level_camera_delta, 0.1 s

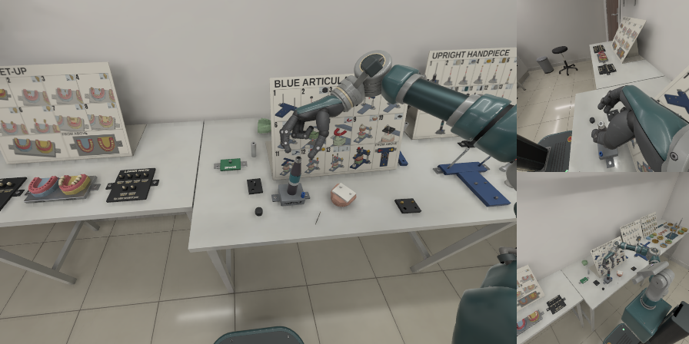R 97 329 354, -25 74 -63, -93 0 36, 40, tips 15 19 124, 24 74 125, 7 75 125, -10 40 66, -21 39 60. Base. Head -6 49. Camera 519, 0 75 66, 100 0 0

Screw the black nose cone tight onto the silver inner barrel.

R502499498500499501499t500500500i500500500r500500500l499500500 B500500500
